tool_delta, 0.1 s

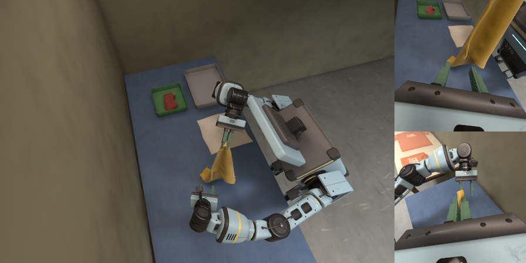R 82 895 521, -25 57 -78, -96 -23 14, 4. L 3 1079 410, 13 58 81, 99 -1 -15, 44. Base. Camera 2179, -3 83 55, 100 4 0

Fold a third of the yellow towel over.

R500500500501500500496 L503502513
